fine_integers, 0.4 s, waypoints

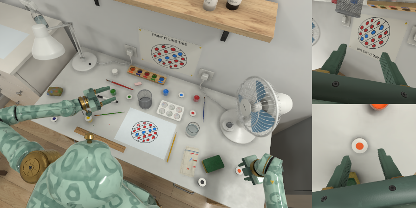R 469 -500 814, 1 0 -100, -78 -62 -1, 52. L 528 253 917, 81 -56 -18, 57 82 0, 64. Base. Camera 205 -147 1700, 42 18 -89, 42 -91 1
46914,-49981,81403,-28265,13638,-115,5164,52792,25277,91732,5291,16946,-4381,6400,0,0,0

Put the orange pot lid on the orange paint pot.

48098,-49951,76615,-28267,13644,-137,5164,52803,25259,91719,5294,16948,-4382,6400,-7,15,3
